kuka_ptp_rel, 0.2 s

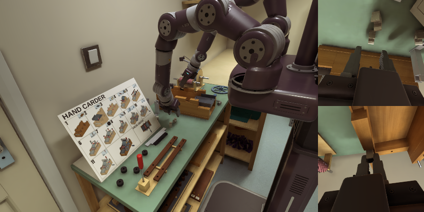R joints 5 15 82 60 146 9 25, 506 -205 136, 50 5 -86, -9 100 0, 13. L joints -8 57 33 80 86 30 18, 436 24 62, 3 -51 -86, 100 6 0, 42. Torso joints 823. Base. Camera -5 752 581, 52 -70 -48, -82 -56 -7

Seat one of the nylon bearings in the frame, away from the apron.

R: PTP_REL {A1 -0.11, A2 0.27, A3 0.92, A4 -1.11, A5 0.61, A6 0.04, A7 -0.52}
R: GRIP(0.2)
